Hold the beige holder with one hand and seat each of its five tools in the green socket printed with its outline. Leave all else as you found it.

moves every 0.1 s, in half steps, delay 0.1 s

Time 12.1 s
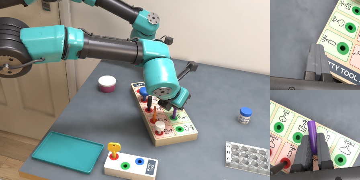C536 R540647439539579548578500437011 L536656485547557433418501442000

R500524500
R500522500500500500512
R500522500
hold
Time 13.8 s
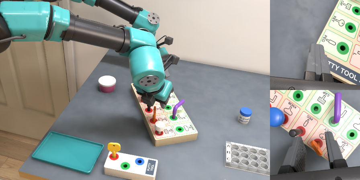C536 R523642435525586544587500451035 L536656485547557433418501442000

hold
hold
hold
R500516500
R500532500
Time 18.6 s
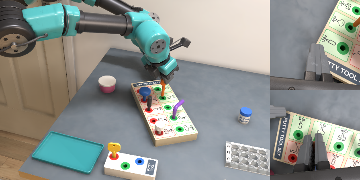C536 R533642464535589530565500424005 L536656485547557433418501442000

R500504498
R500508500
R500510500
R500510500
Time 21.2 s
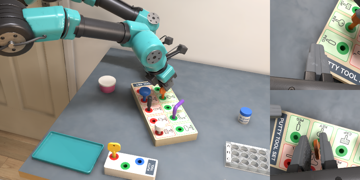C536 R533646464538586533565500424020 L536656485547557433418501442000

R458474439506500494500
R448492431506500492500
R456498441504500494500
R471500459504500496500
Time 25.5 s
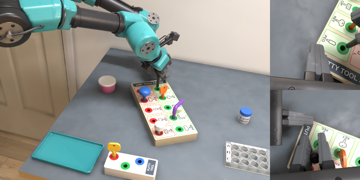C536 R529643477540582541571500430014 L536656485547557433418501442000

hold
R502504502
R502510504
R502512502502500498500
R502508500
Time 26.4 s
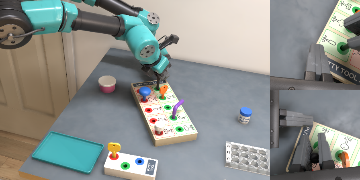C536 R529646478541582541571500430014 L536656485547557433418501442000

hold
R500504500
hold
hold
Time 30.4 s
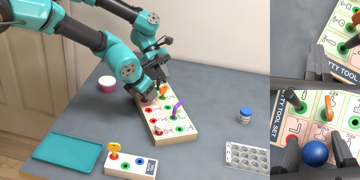C536 R517653459544582537565500424054 L536656485547557433418501442000

R500500500500500500460
R500500500500500500460
R500500500500500500460
R500500500500500500460
R500500500500500500490
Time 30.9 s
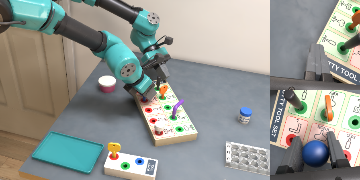C536 R516653459544582537565500424039 L536656485547557433418501442000

R500500500500500500490
R500500500500500500490
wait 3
R500482500
R502460500
R504436498
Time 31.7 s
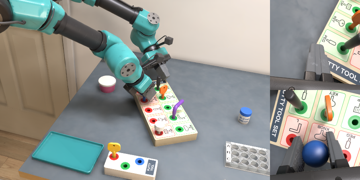C536 R516652459544582537565500424038 L536656485547557433418501442000

R510430488
R527442465500502500500
R544468441500506502500
R556484427500506500500
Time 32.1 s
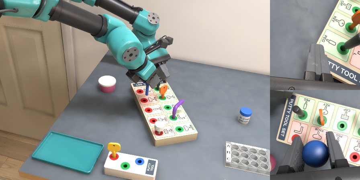C536 R519638456544582537564500424038 L536656485547557433418501442000

R562496422500506500500
R564502420500506500500
R562502420500506498500
R560512424500506500500
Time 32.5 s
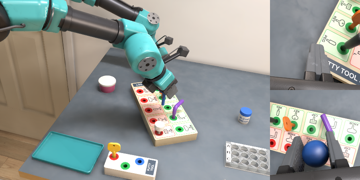C536 R533636439545582535561500421038 L536656485548557433418501442000

R552522435500506500500
R533534459
R515536480
R504524496
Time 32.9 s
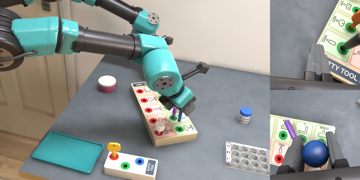C536 R543641425546582534558501419038 L536656485548557433418501442000

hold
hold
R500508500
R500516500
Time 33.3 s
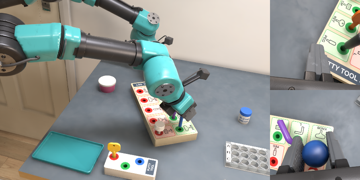C536 R544644425547582533558500419038 L536656485547557433418501442000

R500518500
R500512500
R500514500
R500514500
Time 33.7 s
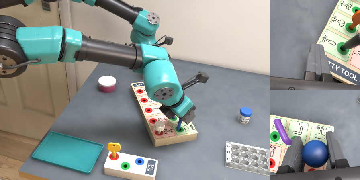C536 R544647425547582533558500419038 L536656485547557433418501442000

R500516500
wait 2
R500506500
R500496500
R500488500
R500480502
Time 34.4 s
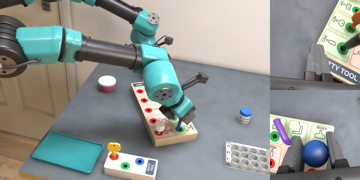C536 R544647424547582533558500419038 L536656485547557433418501442000

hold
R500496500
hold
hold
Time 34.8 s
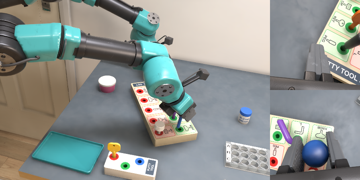C536 R544644425547582533558500419038 L536656485547557433418501442000

R502500500504500494500
R502500500508500488500
R502500500508500486500
R502502500508500488500
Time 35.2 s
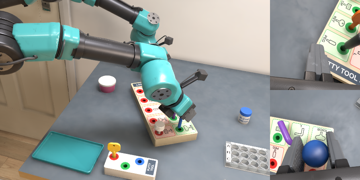C536 R544644425551578537558500418038 L536656485547557433418501442000

R500504500506500492500
R500506500
R500508500
R500512500
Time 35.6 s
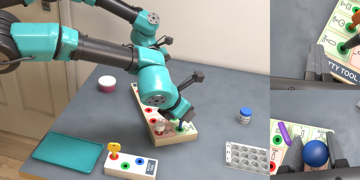C536 R544645425555574539558500419038 L536656485547557433418501442000

R500512500
R500514500
hold
hold
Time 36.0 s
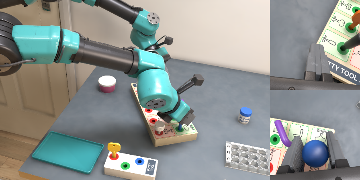C536 R544648425555574539558500419038 L536656485547557433418501442000

hold
R500512500
R500522500
R500526500
R500520500500500500511
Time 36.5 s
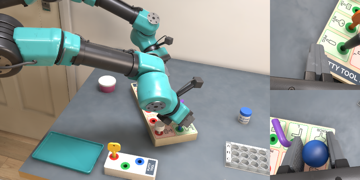C536 R544650425555574539558500419038 L536656485547557433418501442000

R500514500
hold
hold
hold
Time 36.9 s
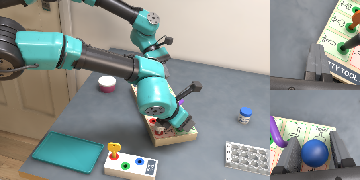C536 R544653425555574539558500419049 L536656485547557433418501442000

hold
hold
hold
R502478500
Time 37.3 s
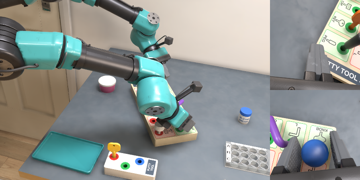C536 R544653425555574539558500419049 L536656485547557433418501442000

R500456500498500500494
R490446498496498504500
R478454495494494510500
R462468491488488516500
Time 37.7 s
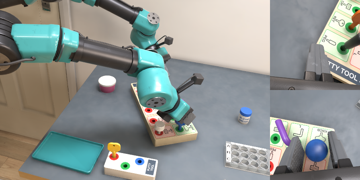C536 R543646425554575538559500419043 L536656485547557433418501442000

R446494489481484522500
R444504487481482524500
R448508487481482524500
R462522491488488516500
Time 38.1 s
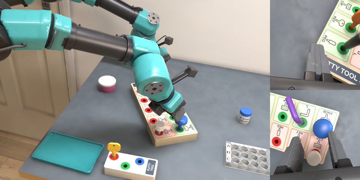C536 R533642422539586534567499426043 L536656485547557433418501442000

R478532495494494508500
R488524496
R496508500
hold
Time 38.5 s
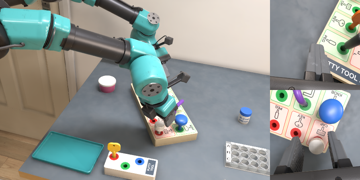C536 R527647421530591530571500430043 L536656485547557433418501442000

hold
R500514500
R500528502
R500534502
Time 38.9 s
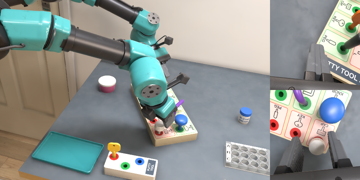C536 R527649421530591530571500430043 L536656485547557433418501442000

R500530500
R500520500
hold
hold
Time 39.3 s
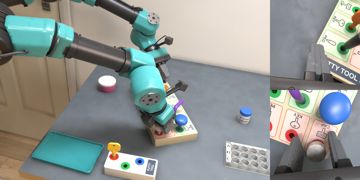C536 R527654421530591530572500430043 L536656485547557433418501442000

R502500500500500500460
R502500500500500500460
R500500500500500500462
hold
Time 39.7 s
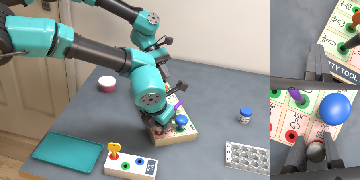C536 R527654421530591530572500430030 L536656485547557433418501442000

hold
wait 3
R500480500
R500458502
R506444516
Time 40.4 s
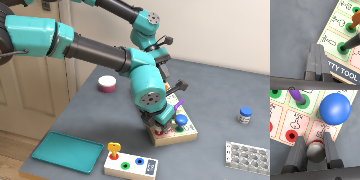C536 R527653421530591530572500430029 L536656485547557433418501442000

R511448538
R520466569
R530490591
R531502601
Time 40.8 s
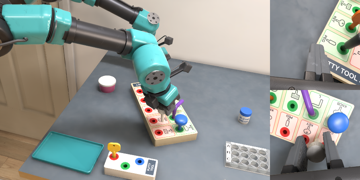C536 R529642429530591530572500430029 L536656485547557433418501442000

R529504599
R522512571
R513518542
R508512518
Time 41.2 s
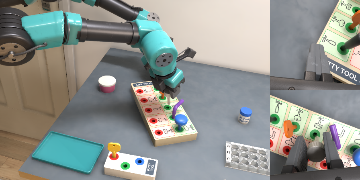C536 R535643449529591530572500430029 L536656485547557433418501442000

R502506506
hold
hold
R498504496
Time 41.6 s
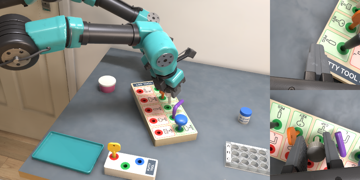C536 R536644451530591530572500430029 L536656485547557433418501442000

R494506492498500502500
R492506490
R492506492498500502500
R496508494
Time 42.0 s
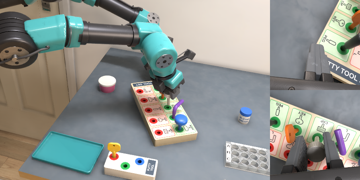C536 R535645450529591530572500430029 L536656485547557433418501442000

R500508498
R500508500
R500510500
R502510500
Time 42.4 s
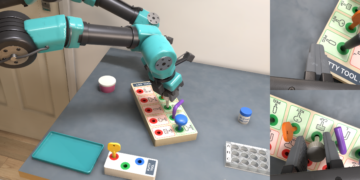C536 R534647449528591529572500430029 L536656485547557433418501442000

R502512502
hold
R500504500
hold
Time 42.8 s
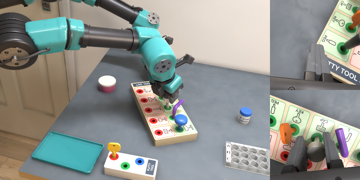C536 R534649450529591529572500430029 L536656485547557433418501442000

hold
R502500500500500500508
R502502502
R506502504
R508502506
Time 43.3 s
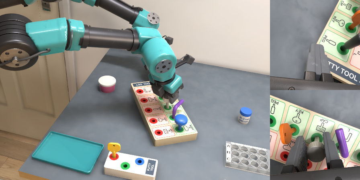C536 R534649450528591529571500430029 L536656485547557433418501442000

R508502508
R506504506
R504504504500500500508
hold
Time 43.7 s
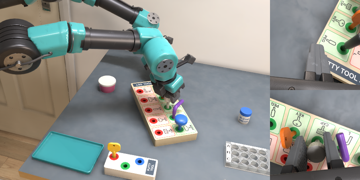C536 R536650451528591529572500430030 L536656485547557433418501442000

hold
hold
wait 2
R502508500500500500490
R502518500
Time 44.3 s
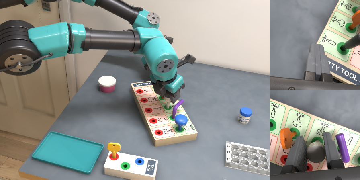C536 R536650451528591529572500430030 L536656485547557433418501442000

R500524500
R500520500500500498510
R500512500
hold
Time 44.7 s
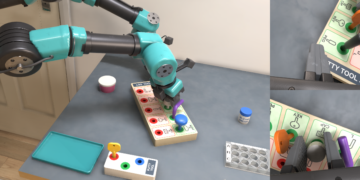C536 R536654451529591529572500430035 L536656485547557433418501442000

hold
hold
hold
hold
